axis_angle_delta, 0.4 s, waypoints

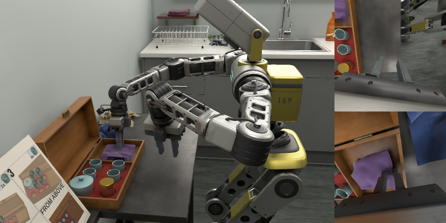R 546 33 811, 0 17 -99, 0 -99 -17, 19. L 309 305 942, -6 -25 -97, -97 26 0, 37. Base. Camera 178 1212 1452, 13 -91 -38, -99 -13 -3

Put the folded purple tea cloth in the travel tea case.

right position: 0.0 -0.1 1.3; gripper: 1.9
base: 0.0 0.0 0.0
